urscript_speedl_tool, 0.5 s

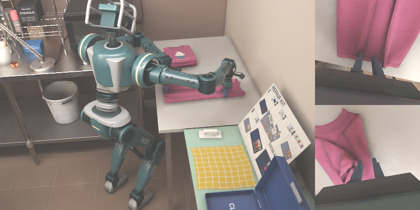R 340 1139 1583, 0 99 11, 6 11 -99, 28. L -6 1148 1648, -1 100 5, 5 5 -100, 26. Base. Camera 1973, -3 61 79, 100 5 0

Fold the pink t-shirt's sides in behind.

speedl(in_tool([0.000, 0.007, -0.074, -0.16, 0.00, 0.00]), a=5) # right
rq_move(190) # right
speedl(in_tool([0.002, 0.012, -0.062, -0.12, -0.01, 0.00]), a=5) # left
rq_move(196) # left
set_base([0.000, 0.000, 0.000])
